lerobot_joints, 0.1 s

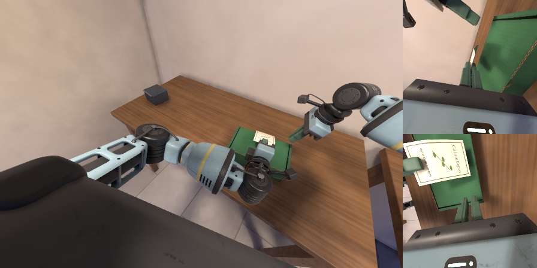R joints 109 35 -85 73 97 -79 -43, 614 -193 146, 4 28 -96, 99 -16 0, 8. L joints 89 5 -97 100 -14 -87 4, 547 -88 148, 97 -15 -21, -21 2 -98, 0. Torso joints 434. Base. Head 20 48. Camera 173 26 543, 63 23 -74, 34 -94 0
{"right_j1.pos": 108.7, "right_j2.pos": 34.6, "right_j3.pos": -85.5, "right_j4.pos": 73.1, "right_j5.pos": 96.7, "right_j6.pos": -78.7, "right_j7.pos": -43.4, "right_grip.pos": 8, "left_j1.pos": 88.9, "left_j2.pos": 5.0, "left_j3.pos": -96.6, "left_j4.pos": 99.9, "left_j5.pos": -13.9, "left_j6.pos": -87.4, "left_j7.pos": 3.9, "left_grip.pos": 0, "t1.pos": 433.8, "forward.pos": 0.0, "left.pos": 0.0, "turn_left.pos": 0.0, "pan.pos": 20.0, "tilt.pos": 47.9}

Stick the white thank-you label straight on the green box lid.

{"right_j1.pos": 109.1, "right_j2.pos": 30.6, "right_j3.pos": -86.7, "right_j4.pos": 71.3, "right_j5.pos": 94.8, "right_j6.pos": -79.8, "right_j7.pos": -40.9, "right_grip.pos": 8, "left_j1.pos": 87.5, "left_j2.pos": 5.3, "left_j3.pos": -97.7, "left_j4.pos": 99.8, "left_j5.pos": -15.6, "left_j6.pos": -87.0, "left_j7.pos": 4.8, "left_grip.pos": 0, "t1.pos": 433.7, "forward.pos": 0.0, "left.pos": 0.1, "turn_left.pos": 0.0, "pan.pos": 20.0, "tilt.pos": 47.9}
